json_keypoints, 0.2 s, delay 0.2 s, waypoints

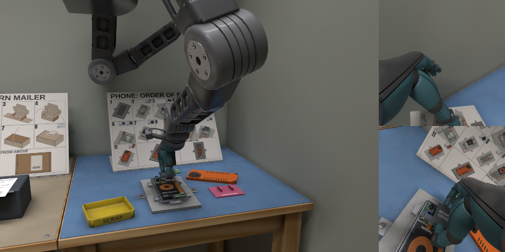R 167 38 35, 0 0 -100, 0 100 0, 25, tips 17 19 107, 17 75 108, 6 44 67, -10 42 60. L 402 220 328, 0 0 -100, -100 0 0, 96, tips 15 12 123, 21 -106 124, 4 -106 125, -13 -107 122. Base. Camera -23 -805 368, 30 93 -20, 95 -30 1
{"right": {"points": [166.8, 38.2, 155.4, 166.8, 15.7, 35.5, 166.9, 60.5, 35.4], "thumb": [16.7, 19.4, 106.7], "index": [16.7, 74.6, 107.7], "middle": [6.3, 43.8, 67.3], "ring": [-10.0, 41.6, 59.9]}, "left": {"points": [401.9, 220.4, 448.2, 343.9, 220.5, 328.2, 459.9, 220.5, 328.2], "thumb": [15.0, 12.0, 123.1], "index": [21.1, -105.7, 124.2], "middle": [4.0, -106.2, 125.3], "ring": [-12.6, -106.9, 121.5]}, "base": [0.0, 0.0, 0.000]}

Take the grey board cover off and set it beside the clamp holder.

{"right": {"points": [162.9, 45.9, 160.3, 161.9, 30.8, 40.3, 163.8, 60.7, 40.2], "thumb": [16.7, 31.4, 103.8], "index": [18.3, 62.5, 103.7], "middle": [6.3, 44.5, 64.4], "ring": [-10.0, 41.8, 58.7]}, "left": {"points": [401.9, 220.0, 448.2, 343.9, 220.0, 328.2, 459.9, 220.0, 328.2]}, "base": [-0.3, -0.2, 0.000]}
